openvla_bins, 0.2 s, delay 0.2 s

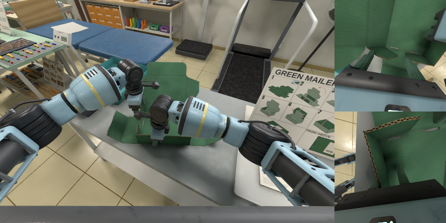R -55 128 606, -18 67 72, 1 -73 69, 33. L -127 -8 632, 2 63 78, -4 78 -63, 85. Base. Head 0 49. Camera 556, 0 -66 -75

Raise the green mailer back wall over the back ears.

128 128 128 128 128 128 79 128 139 121 128 128 128 195 128 128 128 128 128
